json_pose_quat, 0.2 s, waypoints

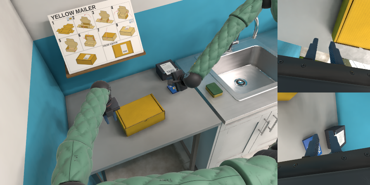R 768 93 130, 79 7 -60, 61 -8 79, 26. L 703 509 163, 0 0 -100, -11 -99 0, 29. Base. Camera 70 628 956, 64 -29 -71, -52 -84 -12
{"right": {"position": [0.768, 0.093, 0.130], "rotation": [0.278, 0.648, 0.618, 0.347], "gripper": 0.026}, "left": {"position": [0.703, 0.509, 0.163], "rotation": [0.000, 0.999, -0.055, -0.001], "gripper": 0.029}, "base": [0.000, 0.000, 0.000]}

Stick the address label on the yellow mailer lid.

{"right": {"position": [0.794, 0.030, 0.114], "rotation": [0.326, 0.614, 0.595, 0.402], "gripper": 0.023}, "left": {"rotation": [-0.001, 0.999, -0.055, -0.001]}}
